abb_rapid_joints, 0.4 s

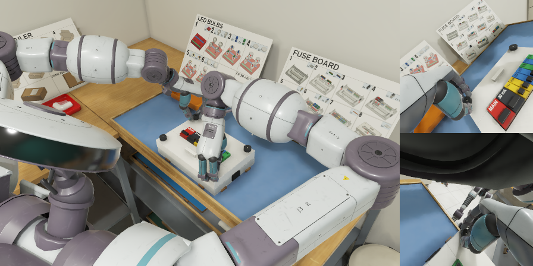R joints 131 37 -91 109 129 -102 -107, 556 -88 94, 0 0 -100, -100 -6 0, 15, tips 22 40 153, 34 76 154, 9 75 154. L joints 149 45 -115 108 85 -44 28, 779 92 96, 1 2 -100, -78 63 0, 15, tips 22 -41 153, 34 -76 155, 9 -75 154. Torso joints 276. Camera -44 -398 824, 66 38 -65, 46 -89 -6
T_ROB_R: MoveAbsJ [130.8,37.0,-91.4,109.4,128.9,-102.5,-107.1], vmax, fine, tool0;
T_ROB_R: g_MoveTo 15.1;
T_ROB_R: Set_thumb [21.5,40.2,152.6];
T_ROB_R: Set_index [34.2,75.9,154.5];
T_ROB_R: Set_middle [9.1,75.4,154.0];
T_ROB_L: MoveAbsJ [149.1,44.6,-115.2,107.6,85.0,-43.5,28.0], vmax, fine, tool0;
T_ROB_L: g_MoveTo 14.6;
T_ROB_L: Set_thumb [21.9,-40.5,152.7];
T_ROB_L: Set_index [33.8,-76.2,154.6];
T_ROB_L: Set_middle [8.7,-74.7,153.5];
Set_torso [276.3];

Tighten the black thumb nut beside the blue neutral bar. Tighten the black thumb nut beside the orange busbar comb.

T_ROB_R: MoveAbsJ [131.8,47.5,-92.4,114.0,129.9,-79.5,-76.3], vmax, fine, tool0;
T_ROB_R: g_MoveTo 0.2;
T_ROB_R: Set_thumb [22.8,55.4,148.5];
T_ROB_R: Set_index [32.9,68.2,152.2];
T_ROB_R: Set_middle [9.0,69.0,151.9];
T_ROB_L: MoveAbsJ [136.8,45.5,-99.7,98.4,108.3,-52.0,-21.3], vmax, fine, tool0;
T_ROB_L: g_MoveTo 0.4;
T_ROB_L: Set_thumb [23.0,-55.3,147.9];
T_ROB_L: Set_index [32.7,-66.4,151.7];
T_ROB_L: Set_middle [8.6,-68.9,151.3];
